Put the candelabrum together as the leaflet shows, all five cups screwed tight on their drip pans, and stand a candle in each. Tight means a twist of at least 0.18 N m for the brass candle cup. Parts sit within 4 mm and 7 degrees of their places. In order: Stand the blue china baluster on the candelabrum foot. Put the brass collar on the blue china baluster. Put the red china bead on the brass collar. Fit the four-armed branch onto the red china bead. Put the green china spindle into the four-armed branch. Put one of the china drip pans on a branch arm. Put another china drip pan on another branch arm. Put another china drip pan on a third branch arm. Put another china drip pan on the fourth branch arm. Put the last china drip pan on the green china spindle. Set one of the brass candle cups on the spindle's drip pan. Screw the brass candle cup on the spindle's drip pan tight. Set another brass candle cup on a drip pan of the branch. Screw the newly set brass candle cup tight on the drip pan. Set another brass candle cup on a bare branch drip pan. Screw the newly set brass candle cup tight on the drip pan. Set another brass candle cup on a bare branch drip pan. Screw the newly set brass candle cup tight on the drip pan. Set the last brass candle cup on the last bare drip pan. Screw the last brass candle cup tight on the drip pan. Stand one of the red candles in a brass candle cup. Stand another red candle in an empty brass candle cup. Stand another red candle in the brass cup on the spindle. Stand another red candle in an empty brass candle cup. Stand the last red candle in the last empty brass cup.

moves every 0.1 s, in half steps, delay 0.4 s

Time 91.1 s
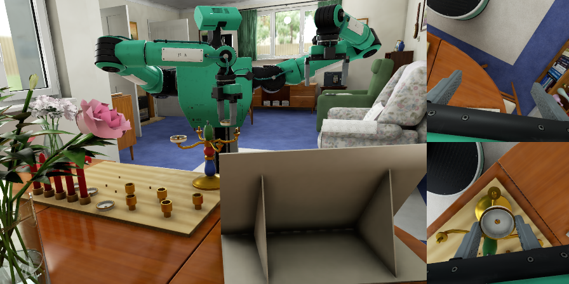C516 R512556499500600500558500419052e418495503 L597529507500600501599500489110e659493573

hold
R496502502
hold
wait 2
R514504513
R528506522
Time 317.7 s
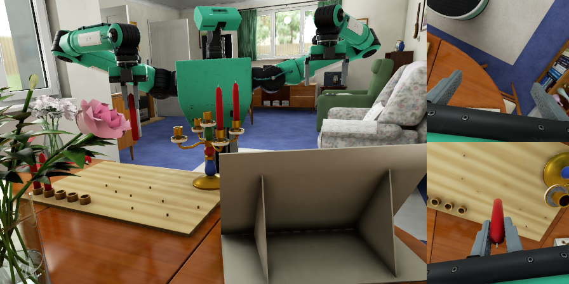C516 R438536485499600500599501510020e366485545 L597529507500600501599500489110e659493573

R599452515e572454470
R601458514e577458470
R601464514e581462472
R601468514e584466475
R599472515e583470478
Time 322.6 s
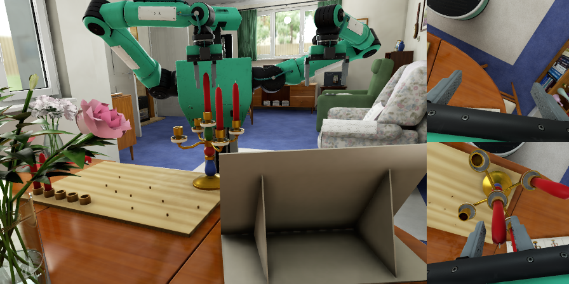C516 R495524495501600500599499510040e407464526 L597529507500600501599500489110e659493573

R457416500e480480531
R427444496e454496529
R405488492e435514526
R399526491e426530522
R400546492e423538521
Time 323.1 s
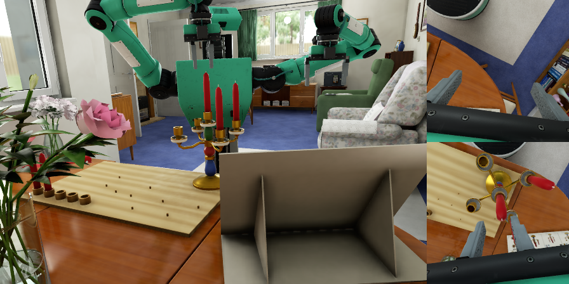C516 R493506495500600500599500510040e407459530 L597529508500600501599500489110e659493573

R402548491e426540524
R400546492e428540527
R400546492e432542530
R400548492e436544532
R400550492e438546533
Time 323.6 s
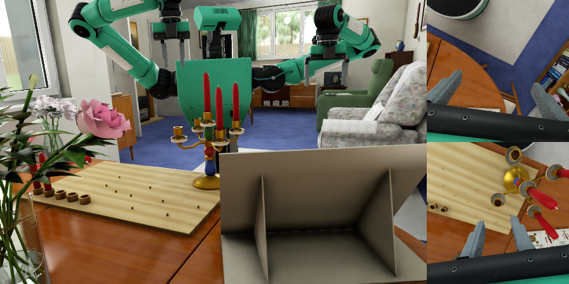C516 R471507492500600500599500510040e389464537 L597529507500600501599500489110e659493573

R400546492e442546536
R400546492e447546536
R402548491e450546538
R402548491e455546538
R400548492e459546538
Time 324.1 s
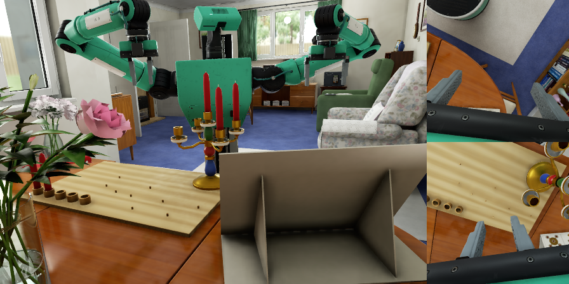C516 R445519490500600500599500510040e371476545 L597529507500600501599501489110e659494573

R401548494e464542538
R401548494e468538538
R402546491
R402546491
R402548491
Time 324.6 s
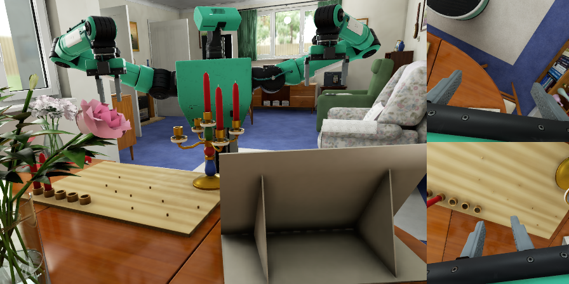C516 R419531487500600500599500510040e357490556 L597529507500600501599500489110e659494573

R400548492
R402548491e485528526
R403548493e488520525
R405546492
R405546492
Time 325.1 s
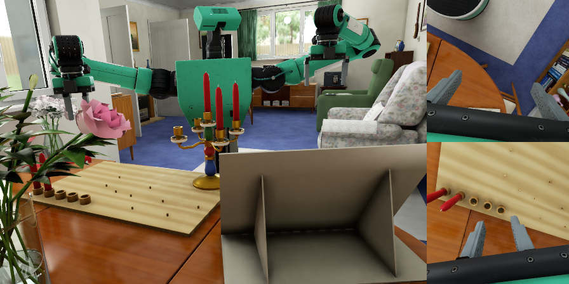C516 R391545484500600500599499510040e349501566 L597529507500600501599500489110e659494573

R409548492
R434546495
R461542499
R485526501
R496510502
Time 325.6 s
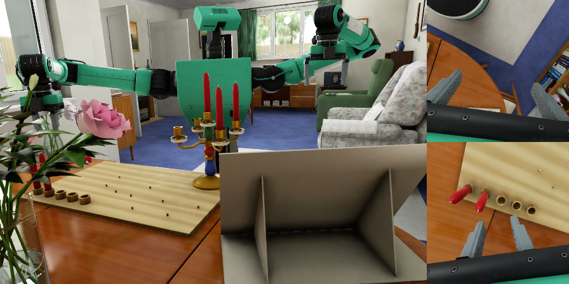C516 R365557481501600500599499510040e346509572 L597528508500600501599500489110e659494573

hold
hold
hold
R503500501
R504500500
hold
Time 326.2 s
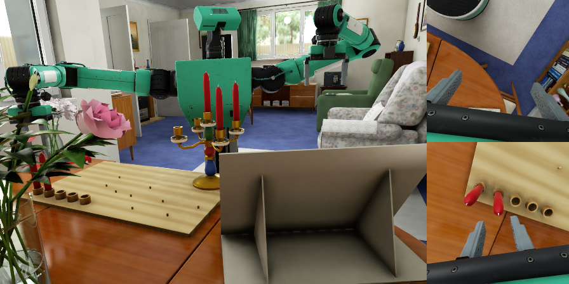C516 R357564480500600500599500510040e345512573 L597528508500600501599500489110e659494573

hold
hold
R502518504
R502536504
R500548504e500502500
R500550504
